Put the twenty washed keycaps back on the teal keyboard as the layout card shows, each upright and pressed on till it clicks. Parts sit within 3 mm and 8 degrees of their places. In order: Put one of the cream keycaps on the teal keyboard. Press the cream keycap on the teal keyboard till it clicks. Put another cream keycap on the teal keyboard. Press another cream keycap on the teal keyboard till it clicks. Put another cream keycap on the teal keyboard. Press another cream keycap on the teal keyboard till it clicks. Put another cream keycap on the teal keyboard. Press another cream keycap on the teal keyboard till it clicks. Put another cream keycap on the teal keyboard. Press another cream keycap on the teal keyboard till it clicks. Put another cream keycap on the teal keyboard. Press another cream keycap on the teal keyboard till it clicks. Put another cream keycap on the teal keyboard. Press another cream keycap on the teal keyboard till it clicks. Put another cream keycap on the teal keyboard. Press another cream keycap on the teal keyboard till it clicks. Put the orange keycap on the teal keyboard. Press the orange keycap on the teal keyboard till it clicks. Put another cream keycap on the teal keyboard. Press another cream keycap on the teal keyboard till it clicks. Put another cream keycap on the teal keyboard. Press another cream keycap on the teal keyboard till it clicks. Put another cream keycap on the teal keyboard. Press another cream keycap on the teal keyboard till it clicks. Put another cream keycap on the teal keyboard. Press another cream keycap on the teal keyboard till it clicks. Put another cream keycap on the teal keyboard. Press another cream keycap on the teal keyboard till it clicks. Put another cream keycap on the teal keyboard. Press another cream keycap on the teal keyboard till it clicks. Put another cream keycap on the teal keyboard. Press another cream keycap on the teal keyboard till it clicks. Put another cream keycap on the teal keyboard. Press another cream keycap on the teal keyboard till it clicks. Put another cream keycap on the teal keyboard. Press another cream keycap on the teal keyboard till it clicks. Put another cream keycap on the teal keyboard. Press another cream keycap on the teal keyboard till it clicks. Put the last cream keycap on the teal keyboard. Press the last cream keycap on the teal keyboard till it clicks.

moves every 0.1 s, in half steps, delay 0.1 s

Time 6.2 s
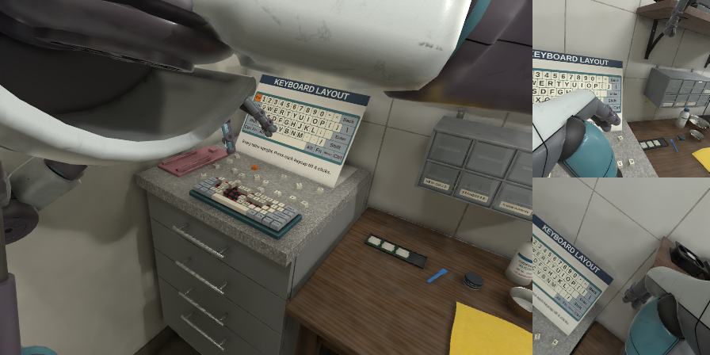C528 R560513425501600500548499588119t521486652i530630654m506630655e604506312 L495566425559572462437510423119t522514652i530370654m506370654e366601382

B499494505
B499493506
B499492507
B498491507
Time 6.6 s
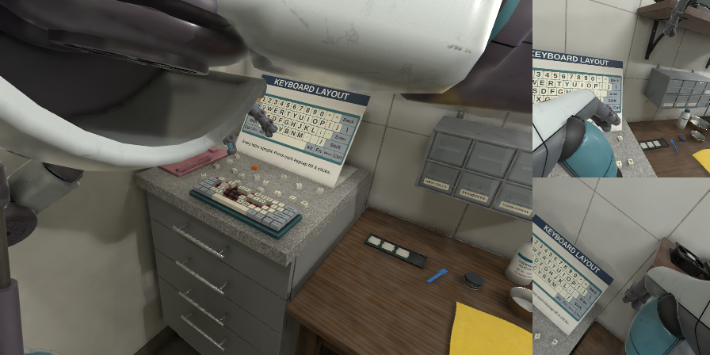C528 R560513426501600500546499589119t521486652i530630654m506630655e606506313 L496566424559572464439510421119t522514652i530370654m506370654e368601379

B498491508
B498491508
B498490508
B498490509
